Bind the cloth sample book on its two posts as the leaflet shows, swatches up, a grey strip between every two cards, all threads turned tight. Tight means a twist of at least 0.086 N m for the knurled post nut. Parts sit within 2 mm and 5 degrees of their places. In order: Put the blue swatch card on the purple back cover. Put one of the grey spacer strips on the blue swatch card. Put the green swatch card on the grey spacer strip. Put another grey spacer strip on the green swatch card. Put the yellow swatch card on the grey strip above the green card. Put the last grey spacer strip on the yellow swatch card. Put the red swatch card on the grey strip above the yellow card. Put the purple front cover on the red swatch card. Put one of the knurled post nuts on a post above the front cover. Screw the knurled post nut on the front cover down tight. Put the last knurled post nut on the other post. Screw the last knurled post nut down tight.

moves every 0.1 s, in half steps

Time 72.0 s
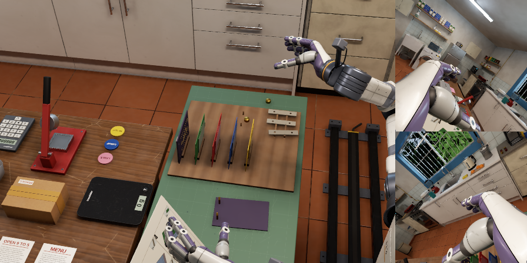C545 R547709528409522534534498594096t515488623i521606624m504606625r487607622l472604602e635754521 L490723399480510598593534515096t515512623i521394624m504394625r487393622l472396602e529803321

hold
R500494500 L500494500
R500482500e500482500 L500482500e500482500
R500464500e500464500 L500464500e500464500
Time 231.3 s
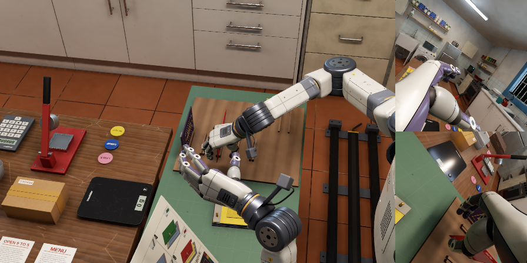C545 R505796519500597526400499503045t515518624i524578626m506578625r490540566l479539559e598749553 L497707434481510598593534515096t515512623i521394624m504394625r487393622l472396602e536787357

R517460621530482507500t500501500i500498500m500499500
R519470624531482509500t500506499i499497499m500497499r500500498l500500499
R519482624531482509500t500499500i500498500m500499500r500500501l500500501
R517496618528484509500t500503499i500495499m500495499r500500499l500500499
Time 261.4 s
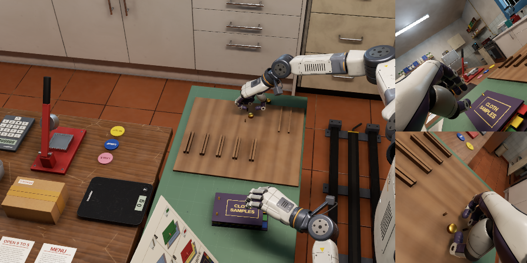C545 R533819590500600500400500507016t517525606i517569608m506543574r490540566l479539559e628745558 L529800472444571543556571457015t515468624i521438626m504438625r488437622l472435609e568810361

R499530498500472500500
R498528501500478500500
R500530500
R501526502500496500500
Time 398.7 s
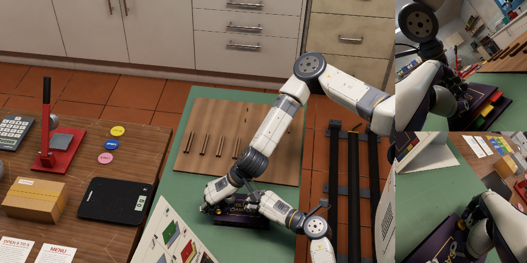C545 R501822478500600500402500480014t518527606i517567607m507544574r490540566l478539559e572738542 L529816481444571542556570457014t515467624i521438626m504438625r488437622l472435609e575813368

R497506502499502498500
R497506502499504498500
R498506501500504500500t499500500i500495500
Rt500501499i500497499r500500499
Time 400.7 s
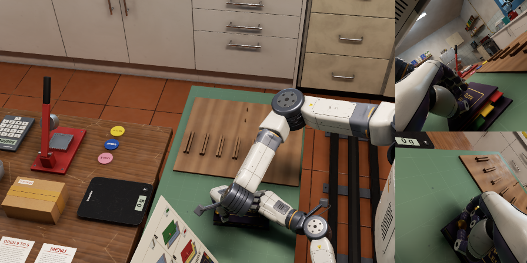C545 R502822478500600500472500596005t513532607i519561609m507545563r490542557l478542551e555754520 L529816481444571542556570457014t515467624i521438626m504438625r488437622l472435609e575813368

R498504501500542500500
R498504501500528500500
hold
hold
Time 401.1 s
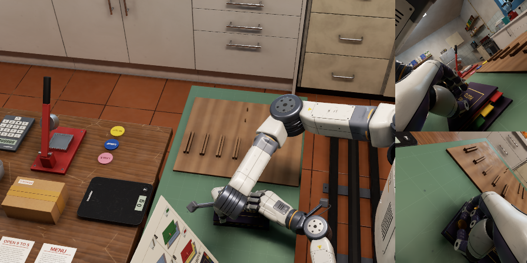C545 R502822478500600500487500599005t513532607i519561609m507545563r490543556l478542550e554757517 L529816481444571542556570457014t515467624i521438626m504438625r488437622l472435609e575813368

hold
Rt506516492i502484491 Lt500528502
Rt501503499i500497499
Rt499498500i499502500
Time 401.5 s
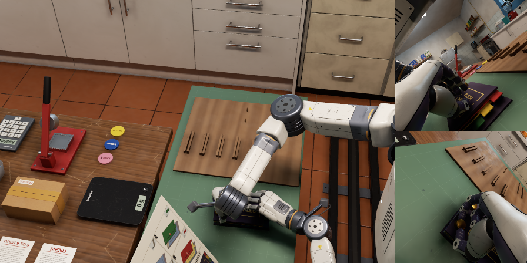C545 R502822478500600500488500599006t514532607i521561609m507545563r490543556l478542550e554757517 L529816481444571542556570457014t514467624i521438626m504438625r488437622l472435609e575813368

Rt498496501i497504499
Rt499492500i498508500m500500502r500499501l500499501
Rt502491501i498509500m500499506r500497503l501497503
Rt504492500i499506499m500498507r500498506l500498504
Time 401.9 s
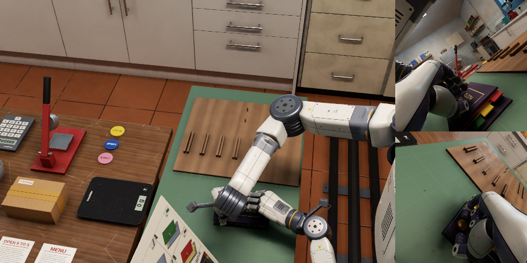C545 R502823477500600500488500599018t514524607i518569608m507544566r490540558l478540552e554757516 L529816481444571542556570457014t515467624i521438626m504438625r488437622l472435609e575813368

Rt503497499i498503499m500499507l501498506
Rt503500499m500500506r500500503
R498500504t501502499i499499500r500500502l501500504
R498494504t501503500r500500502l500500502
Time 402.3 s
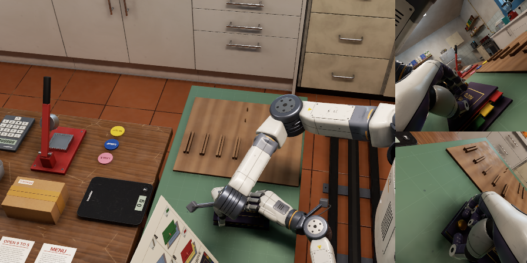C545 R502822478500600500488500599019t517523606i517570607m507544573r490540563l479539558e554757516 L529816481444571542556570457014t515467624i521438626m504438625r488437622l472435609e575813368

R498484501r500500502l500500502
R498474501i500499500r500500502e495478503
R498460501r500500502e491462505 Lt499529502
R497456502e489452504
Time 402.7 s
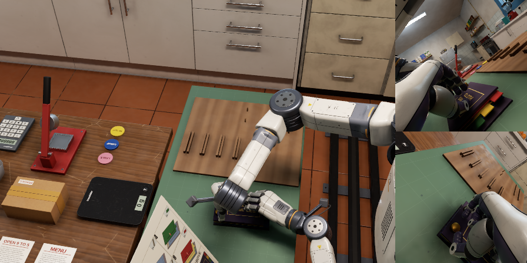C545 R502816478500600500488500599016t517525607i517569607m507544574r490540565l478539559e553752518 L529816481444571542556570457014t515467623i521438626m504438625r488437622l472435609e575813368

R498466501e490456503
R497478502e494472501
Re497488499
hold
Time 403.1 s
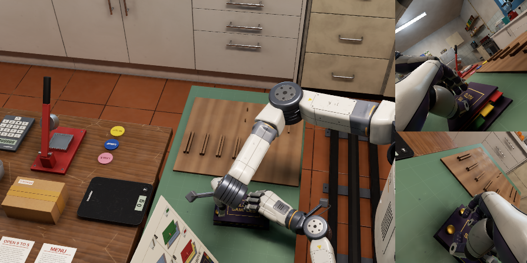C545 R502812478500600500488500599016t517525607i517569607m507544574r490540566l479539559e552746518 L529816481444571542556570457014t515467623i521438626m504438625r488437622l472435609e575813368

hold
hold
R497498514t499496500i499504500e502486508 L497518499t499534501i500495500m500495500r500495500l500495500
R497492530t498487506i498515509e507470519 L497508499t500548497i500483500m500483500r500485500l500485501
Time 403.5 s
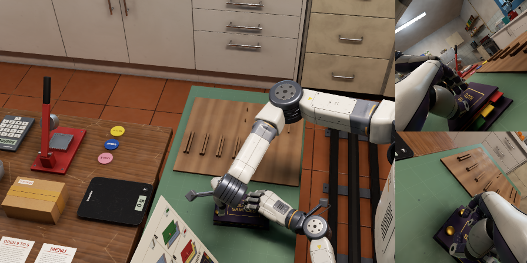C545 R502811479500600500488500599019t517523607i517571608m507544574r490540566l479539559e552745518 L528816481444571542556570457018t515469624i521435626m504436625r488434622l472433609e575813368

R496480559t498484513i498520517e517460536 L497490499t500556494i500479500m500480500r500479500l499482500
R497472584t499483515 L500472496t500553493m500483500r500484500l501486500
R496464603 L498452492t500543492i500492499l501492499
R495460613 L493432488t500529493r500497500l501495499e476486503
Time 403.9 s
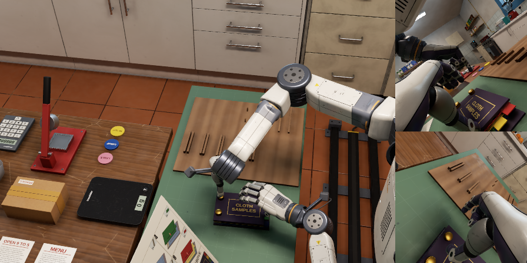C545 R501805497500600500488500599047t516504622i515590624m507544574r490540566l479539559e558738529 L528807480444572541557569456085t516516620i521416625m504416625r487416622l473415609e573813369

R494458614 L488410484t501506498e465482507
R494458614 L485394479t502479505e461480512
R495458615 L483392475t499473505e458480516
R495458615 L480392470t498477503e455476515
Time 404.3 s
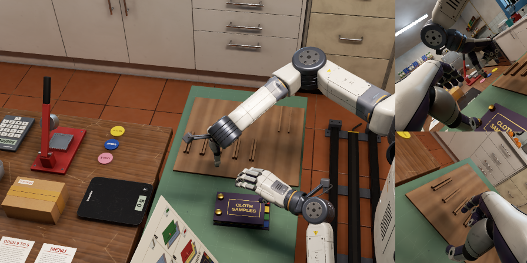C545 R500797518500600500488500599047t516504623i515590624m507544574r490540566l479539559e569732540 L525788476444572541557569456073t517503624i521415625m504416625r487415622l473413609e565809371

R495464608 L476400463t498488501e452476510
R496468594 L470410455
R497476569 L462434441t500498500
R498482543 L456462431
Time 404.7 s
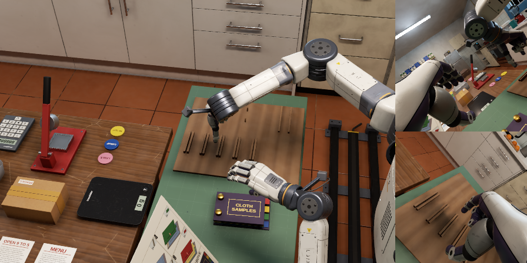C545 R499790538500600500488500599047t516504623i515590624m507544574r490540566l479539559e577729546 L518769465444572541557569456061t515491624i521415625m504416625r487415622l473413609e556804371

R500492519 L452502424
L452534424e504498397
L457556428e517500392
L464556440e525498406
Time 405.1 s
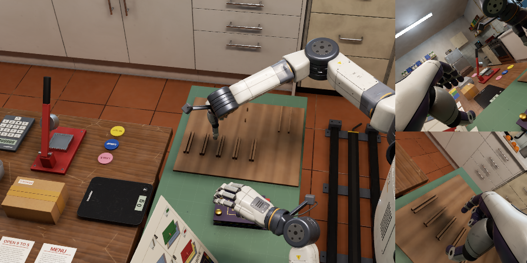C545 R499789540500600500488500599047t516504623i515590624m507544574r490540566l479539559e579729546 L510774452444572541557569456060t515491624i521415625m504416625r487415622l473413609e556803352

R500502500 L473546455
L483530473
L493516488
hold
